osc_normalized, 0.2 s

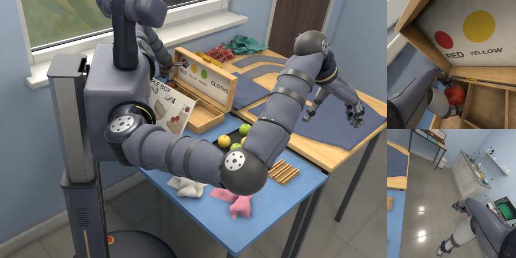R 568 -224 536, 0 0 -100, 100 0 0, 96, tips 15 -12 123, 21 106 124, 4 106 125, -13 107 122, -28 104 102. L 213 746 54, 0 0 -100, -14 -99 0, 48, tips 15 -14 125, 23 -77 126, 6 -76 125, -10 -43 56, -22 -42 51. Base. Camera 121 -965 1061, 11 79 -60, 99 -9 7

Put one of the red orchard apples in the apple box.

[0.000, 0.000, 0.000, 0.000, 0.000, 0.000, -1.00, 0.000, 0.000, 0.000, 0.000, 0.000, 0.000, 0.000, 0.000, 0.000, 0.000, 0.000, 0.000, 0.000, 0.000, 0.000, 0.004, 0.002, -0.023, 0.000, 0.000, 0.000, 0.31, 0.000, 0.000, 0.000, 0.000, 0.000, 0.000, 0.000, 0.000, 0.000, 0.000, 0.000, 0.000, 0.000, 0.000, 0.000, 0.000, 0.000, 0.000]
